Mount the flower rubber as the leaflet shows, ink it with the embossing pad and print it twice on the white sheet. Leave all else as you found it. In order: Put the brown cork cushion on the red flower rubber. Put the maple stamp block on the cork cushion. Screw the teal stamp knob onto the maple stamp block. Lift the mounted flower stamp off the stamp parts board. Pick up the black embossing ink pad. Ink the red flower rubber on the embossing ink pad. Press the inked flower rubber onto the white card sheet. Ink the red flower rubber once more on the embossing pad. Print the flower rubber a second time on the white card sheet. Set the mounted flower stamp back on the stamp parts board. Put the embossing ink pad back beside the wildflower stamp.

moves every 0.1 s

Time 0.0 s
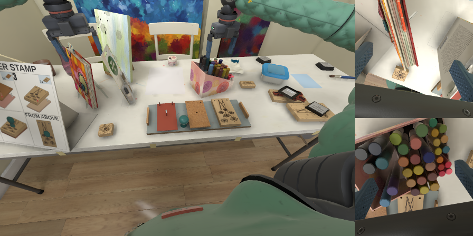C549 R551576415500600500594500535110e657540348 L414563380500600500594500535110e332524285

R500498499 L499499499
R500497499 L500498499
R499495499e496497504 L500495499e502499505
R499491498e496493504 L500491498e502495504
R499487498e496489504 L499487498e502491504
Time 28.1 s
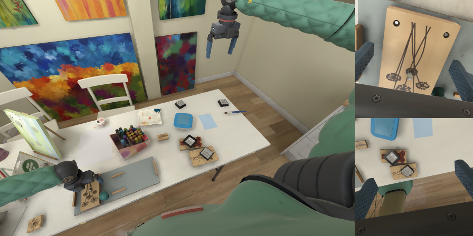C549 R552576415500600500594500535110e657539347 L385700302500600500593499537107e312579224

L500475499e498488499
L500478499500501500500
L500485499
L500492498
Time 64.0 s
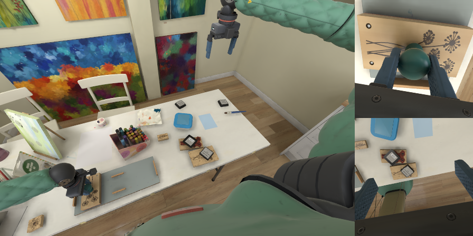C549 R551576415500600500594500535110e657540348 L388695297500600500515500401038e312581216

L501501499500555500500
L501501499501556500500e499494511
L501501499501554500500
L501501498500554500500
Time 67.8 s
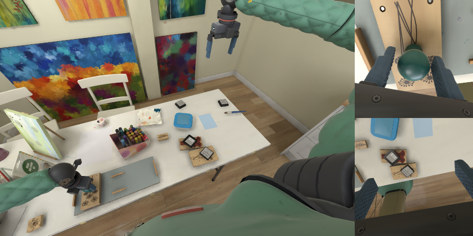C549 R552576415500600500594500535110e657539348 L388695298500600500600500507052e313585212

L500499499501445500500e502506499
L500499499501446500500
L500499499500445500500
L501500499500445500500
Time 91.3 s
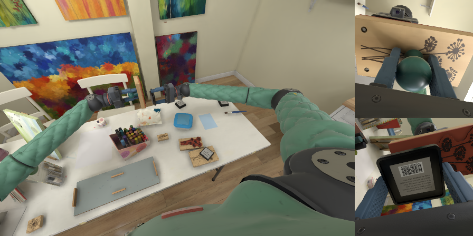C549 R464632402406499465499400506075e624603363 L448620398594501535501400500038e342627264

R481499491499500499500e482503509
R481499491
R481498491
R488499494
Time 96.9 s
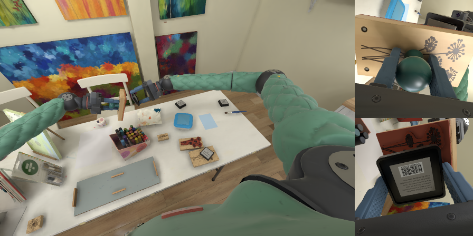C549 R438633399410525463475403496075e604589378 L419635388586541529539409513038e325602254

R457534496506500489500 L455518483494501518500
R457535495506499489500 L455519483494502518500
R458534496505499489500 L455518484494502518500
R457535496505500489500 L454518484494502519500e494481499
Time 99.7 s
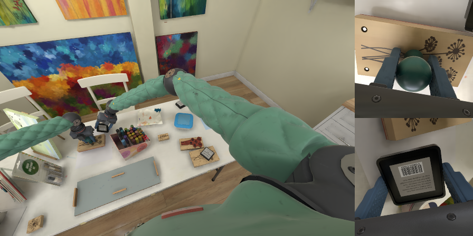C549 R370699395443579476427438470075e505587375 L361698368500600500597500523038e324591258

hold
hold
hold
R503498497 L502499497
R505499495 L504499494
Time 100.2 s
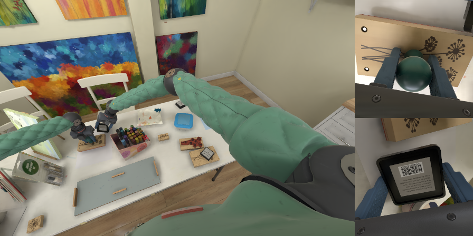C549 R370699395443579476427438470075e505587375 L361698368500600500597500523038e324591258

R504503495 L504499495
R502508497
R501510498 L501500499
R501508499 L501502500
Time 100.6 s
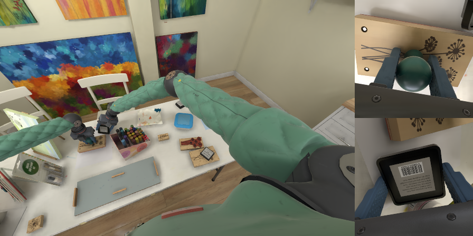C549 R371702394443579476427438470075e505589374 L362699367500600500597500523038e324591257

L501503500
L501504500
L501509499
L501512500
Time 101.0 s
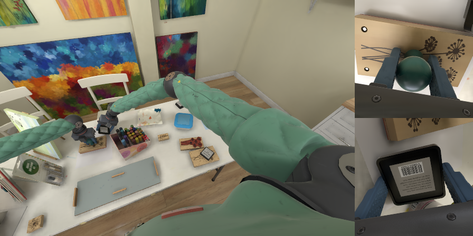C549 R370703394443579477427439470075e504590374 L362702368500600500597500523038e325593258

L501508500
L501506499500500500500
R501502499500500500500
L501505499
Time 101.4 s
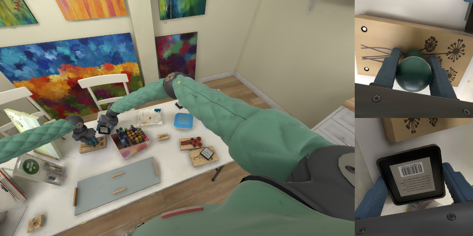C549 R370703395443579477427439470075e503591375 L361703369500600500597500523038e325594260

L501498498
R501499499 L501488499
R501489499 L501481499e499493503
R501479499 L502477500
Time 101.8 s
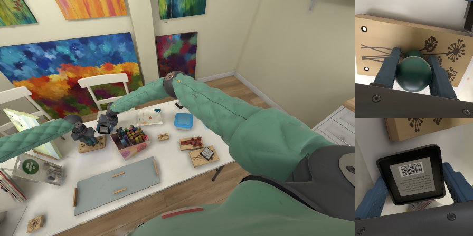C549 R371702394444579476427439470075e505589374 L362700368500600500597500523038e325592258

R501479499 L502482499
L502490498
hold
R501497499
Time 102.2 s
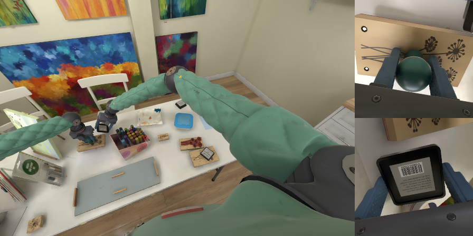C549 R371697394443579477427439470075e506585376 L362696367500600500597500523038e323590257

hold
hold
L501497499
hold
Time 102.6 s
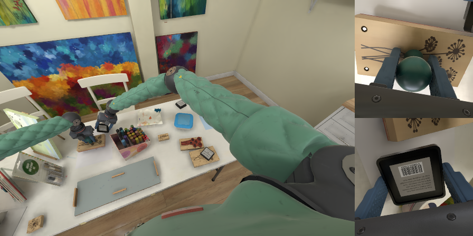C549 R371698394443579476427439470075e506585376 L362697367500600500597500523038e324590257

L500497499
hold
hold
hold
hold
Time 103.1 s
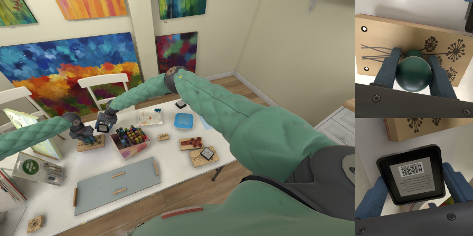C549 R371698394443579476427439470075e506585376 L362697367500600500597500523038e324590257

R502488499
R506478499500500501500
R518469501498500504500
R532465501496500508500 L502495499
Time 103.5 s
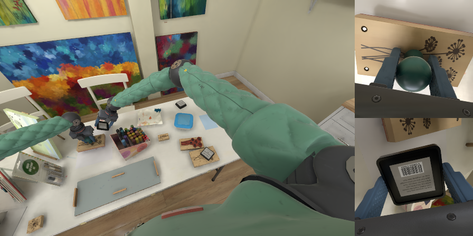C549 R375689394440577476429436471075e512580379 L362697367500600500597500523038e324590257

R540462503495500510500 L502487499
R543463503495500510500 L503476500501499498500
R543463502494500510500e557508511 L505463501502499492500
R542463501494500510500e558512507 L509454501503499486500
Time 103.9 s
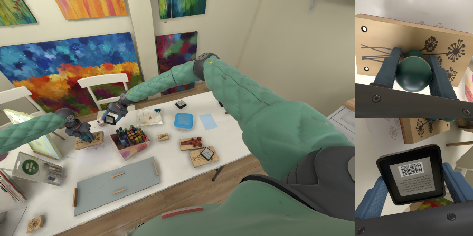C549 R392674395430565471439424476075e537576387 L363686367507600502597492524038e321587253

R541463502495500510500e556515504 L510449502504499483500
R542463503495501511500 L512447503505499482500
R543463502495501511500 L517450505505499481500e496494491
R543464502495500510500 L522454507505498481500
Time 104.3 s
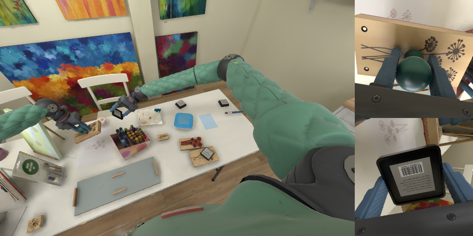C549 R409659396421553468450415482075e564578389 L368666369533594509591466524038e318583246

R543463503495500510500 L527458510505498482500
R543463503494500511500 L533463510505499481500
R543463503494500511500 L540469513505499481500
R544463503495501511500 L545472515506498481500e507515513
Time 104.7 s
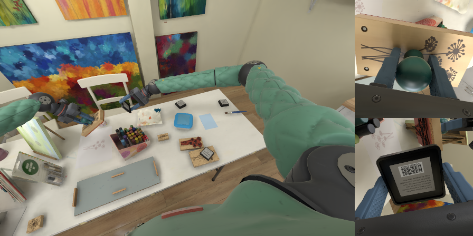C549 R426643398414538465463408489075e588583385 L382652374556581516578442523038e317584244

R543463502495501510500 L548476516506498481500e509518516
R543463502495500510500 L548476516506499481500e510520517
R542464502495500511500 L549478516506499481500e512524518
R543463503495501511500 L551477516506498481500e514527519
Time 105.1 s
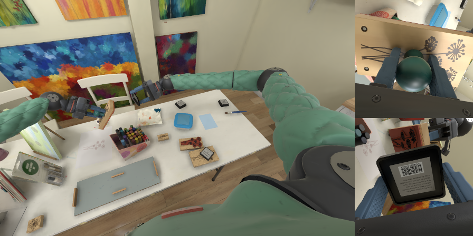C549 R443629399409523464477403496075e608587377 L402643382575562524559422519038e320591248

R543463503495501511500 L549477516506498482500e515529519
R543463503495501510500 L549476516506499482500e517531520
R542465503495501510500 L548476516506499481500e520534521
R540465502495500510500 L549476516506498481500e523536522
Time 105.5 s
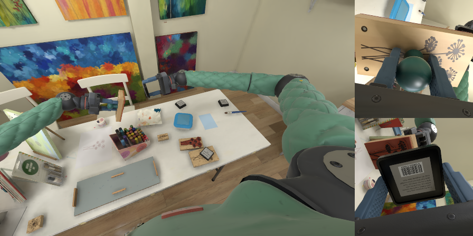C549 R460614401407508465491400503075e624589368 L421633389588538529536408512038e325602254

R531474501496500508500 L547477516507498482500e525538521
R520482501497500506500 L546477515507498482500e528541521
R509490500499500503500 L544477515506498482500e531542521
L541478514506499482500e533542520
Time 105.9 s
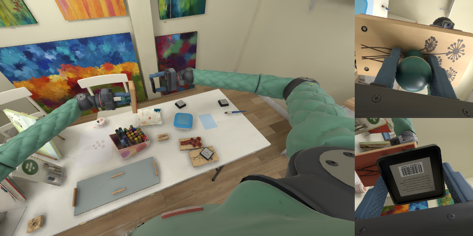C549 R468608401406500465498400506075e631590364 L440624396593513534512401505038e334616261

L532482510505499486500
L522487506504499490500
L510492501
hold
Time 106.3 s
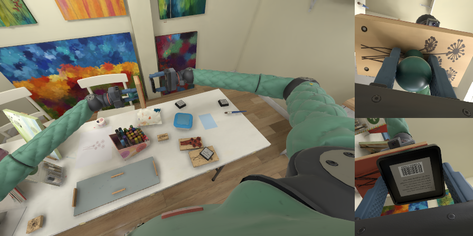C549 R468608401406500465498400506075e631590363 L448620398594501535501400500038e342626264

hold
L499498499
R500498499
hold
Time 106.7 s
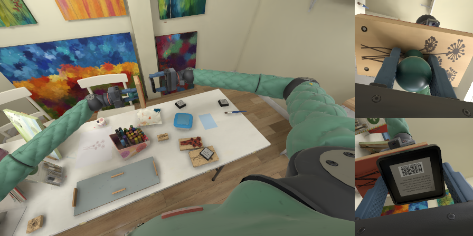C549 R468607401406500465497400506075e632590363 L448620398594501535501400500038e342626264

R499498498 L499498498
R498499497 L499498497501500499500
hold
hold
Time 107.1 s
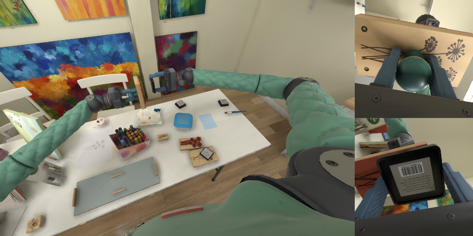C549 R467608401406500465497400506075e631590363 L448620398594500535500400500038e342627264

R499498499 L499497499
hold
R495498497
R488499493
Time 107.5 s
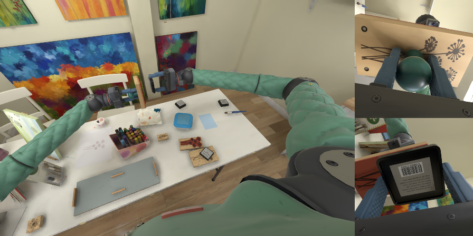C549 R466607401406500465498400506075e631590364 L448620398594500535500400500038e342627264

R482499491501500500500
R481499491
R481499491
R481499491
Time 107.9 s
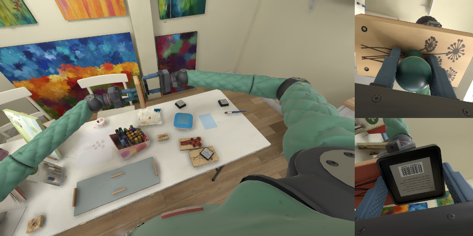C549 R458608398406500465498400505075e626592366 L448620398594500535500400500038e342627264

R484499492e483505508
Re488502506
R500498498
R510499501500500501500
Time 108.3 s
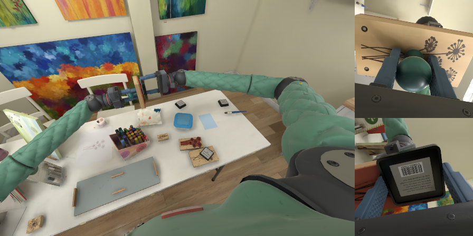C549 R457608397406500465498400505075e625592367 L448620398594500535500400500038e343627263

R509499511
R500500524
R488500523
R481500508
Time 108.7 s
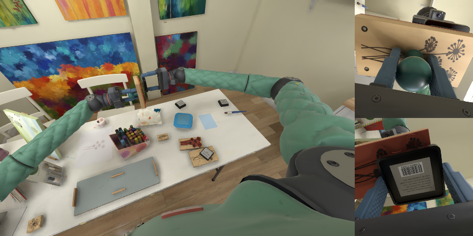C549 R455609405406500465498400505075e621593369 L448620398594500535500400500038e342627264

R483499497
hold
R501497497
R510498501
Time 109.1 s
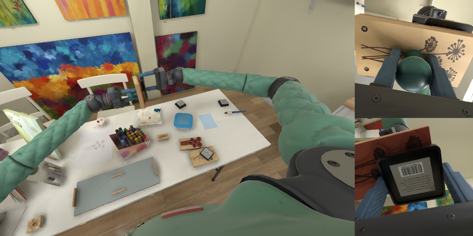C549 R454608404406500465498400505075e620593370 L448620398594500535500400500038e343627263

R513511503e500505498
R509534501
R498538496
R487522492
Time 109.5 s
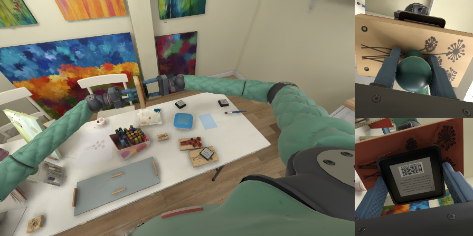C549 R456620404406499465499400506075e620598367 L448621398594500535500400500038e342627264

R485503493
hold
R500498497
R510498501
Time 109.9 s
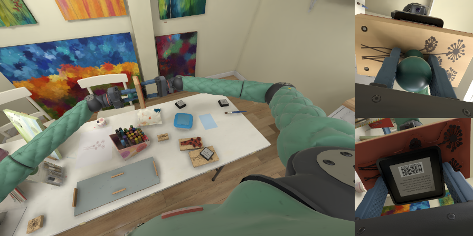C549 R454621404406500465498400505075e619599368 L448621398594500535500400500038e343627263

R516498495
R517497480
R507497473
R493497479
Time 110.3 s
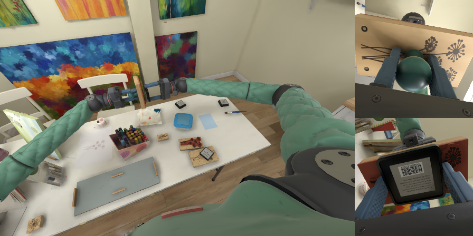C549 R458620397406500465498400505075e624599365 L448620398594500535500400500038e342627264

R486497489
hold
R500498499
R510498501e500497501
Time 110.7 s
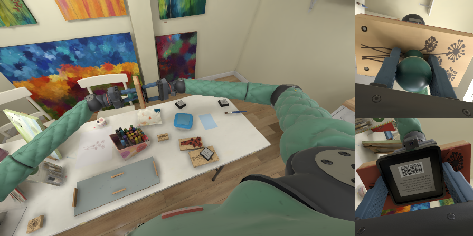C549 R457620396406500465498400505075e624600365 L448621398594500535500400500038e343627264

R512510505
R506533510
R494540506
R485523500
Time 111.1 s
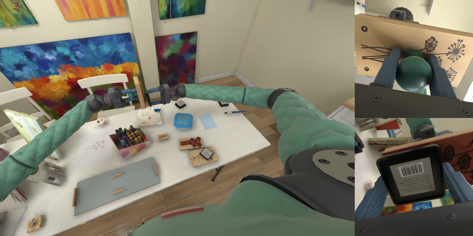C549 R458632399406499465499400506075e621604364 L448621398594500535500400500038e342627264

R484504495
hold
R501498497
R510498501
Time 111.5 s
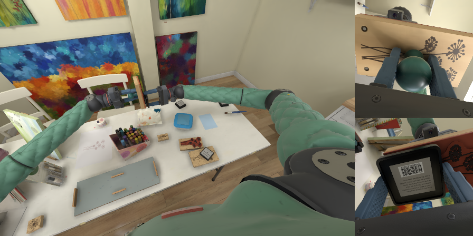C549 R456633399406500465498400505075e620606365 L448621398594500535500400500038e342626264

R521498506
R531498511
R528498510
R514498504
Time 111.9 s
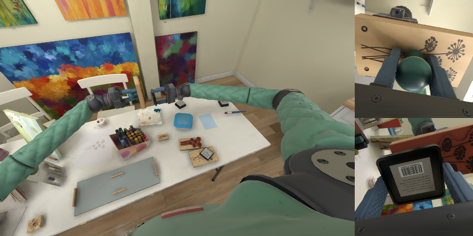C549 R467632403406500465498400505075e626603362 L448621398594500535500400500038e342627264

hold
R498499498
hold
hold
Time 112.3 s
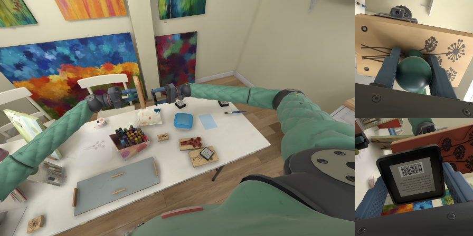C549 R467633403406500465498400505075e626603362 L448621398594500535500400500038e343627264

hold
R490501497501499498500e486498510 L492499493499500503500
R478505495502498495500 L481502486497500506500
R463509493504497492500 L467505478496501511500
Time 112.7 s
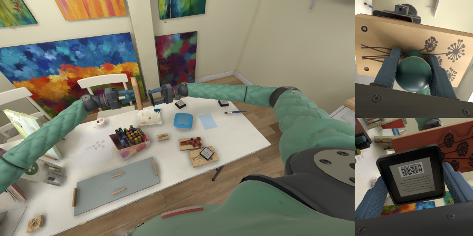C549 R461634402407504463494400504075e622602364 L443622395593507535506400503038e338623261

R453514491505496490500 L458509472495502515500e469461481
R447516490506495489500 L452508469494501517500e467454479
R447516491506495488500 L451509468494501517500e471456477
R449515492506496488500 L453508468494502517500
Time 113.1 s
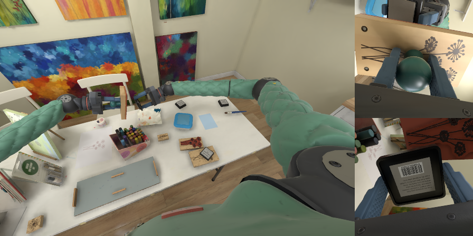C549 R440641399412521458479402495075e606598375 L425626383589531532530405510038e326605250

R448515491507496489500 L452508468494502518500
R449517491507496489500 L452508468494502518500
R450518492507496489500 L452509468494501518500e485469478
R450520492507496489500e430482517 L451508468494501518500e487470479
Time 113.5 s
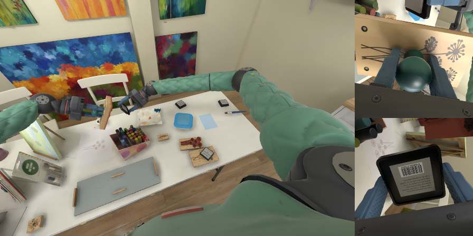C549 R418649395419539455465408484075e582590384 L404631370579556527553417517038e317590238

R452523492507496489500 L452509468494502518500e490474481
R453526493508496489500 L454512469494502518500
R457529493508496489500 L459516472494502518500
R459532493508496489500 L463522476494501519500
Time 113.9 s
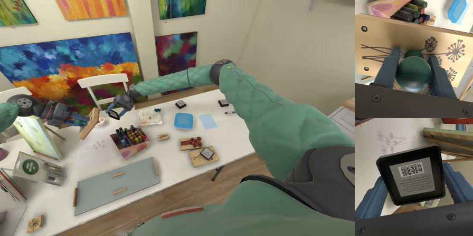C549 R399662393430555455452417472075e556584388 L386637358562576519573435522038e314580228

R460535494508496489500 L467527479494501519500
R461538495508496489500 L472534482494502519500
R463539495508496490500 L477539485495502519500
R464540494509496490500 L482546488495501519500e503506516
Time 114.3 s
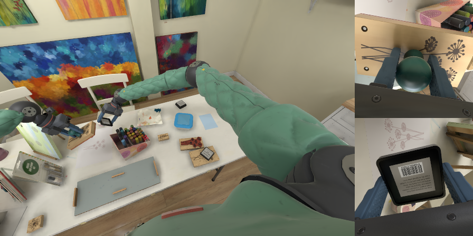C549 R383679391442570458443428460075e529583384 L374653351540591512588459525038e314578226

R467539495508497491500 L487549491495501519500
R472536495507497492500 L491553494495502519500
R481533497505498495500 L494553496495502518500
R491528498503499497500 L494553496495501518500e510521531
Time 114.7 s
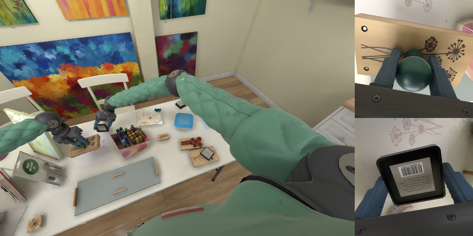C549 R372694390451578462438438452075e508589376 L370676349515599504596485525038e316583233

R499521499 L496549496496501516500e510519529
R502511499 L497542497497501511500e510519525
L499536498499501506500e509518519
L500527499500500503500
